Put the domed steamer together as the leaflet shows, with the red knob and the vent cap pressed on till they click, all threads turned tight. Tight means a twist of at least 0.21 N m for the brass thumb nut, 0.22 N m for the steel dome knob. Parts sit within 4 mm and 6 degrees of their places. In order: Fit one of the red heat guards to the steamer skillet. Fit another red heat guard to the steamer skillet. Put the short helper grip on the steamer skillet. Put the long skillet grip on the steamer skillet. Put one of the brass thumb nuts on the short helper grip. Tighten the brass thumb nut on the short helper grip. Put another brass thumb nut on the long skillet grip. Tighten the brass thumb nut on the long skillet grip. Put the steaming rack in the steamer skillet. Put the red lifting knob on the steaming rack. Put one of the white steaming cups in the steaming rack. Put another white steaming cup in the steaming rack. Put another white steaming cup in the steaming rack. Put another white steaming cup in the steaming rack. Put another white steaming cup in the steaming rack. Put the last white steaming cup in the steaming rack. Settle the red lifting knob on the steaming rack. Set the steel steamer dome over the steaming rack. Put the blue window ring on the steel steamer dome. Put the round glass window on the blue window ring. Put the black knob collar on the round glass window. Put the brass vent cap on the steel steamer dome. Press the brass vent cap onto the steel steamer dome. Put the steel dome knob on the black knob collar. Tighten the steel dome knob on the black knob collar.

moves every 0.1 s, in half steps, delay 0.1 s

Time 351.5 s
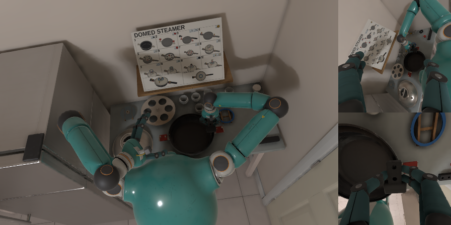C559 R515805410502600500600498490024t500479645i512520646m488520646e578723388 L464689339547545576537568437126t500575645i512426647m488426647e390680351

R384502480500572500500
R386504479500570500500
R384506477500572500500e389484548
R386504479500572500500e385482536
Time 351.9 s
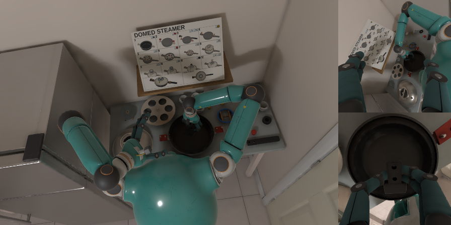C559 R487806405501600498577498436024t500479645i512520646m488520646e555720401 L464689339547545576537568437126t500575645i512426647m488426647e391679351

R386504479501572502500e385486526
R387506478501570502500e384490516
R388504479501568502500
R404504482500560500500
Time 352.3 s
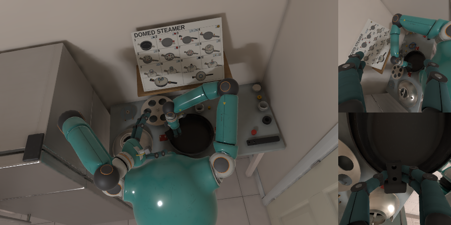C559 R461807400500600499534499406024t500479645i512520646m488520646e529717405 L464689339547545576537568437126t500575645i512426647m488426647e390679351

R425504486500548500500
R458500493501528502500
R488498497
hold
